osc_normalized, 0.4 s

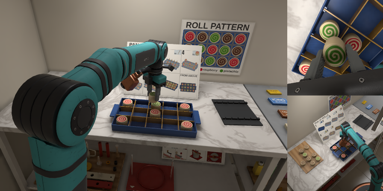R 667 -210 102, 1 1 -100, -74 -67 -1, 42. Base. Camera -149 -205 599, 85 4 -52, 6 -100 2

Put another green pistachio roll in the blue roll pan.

[-0.234, -0.409, -0.071, 0.000, 0.000, 0.000, 0.26, 0.000, 0.000, 0.000]
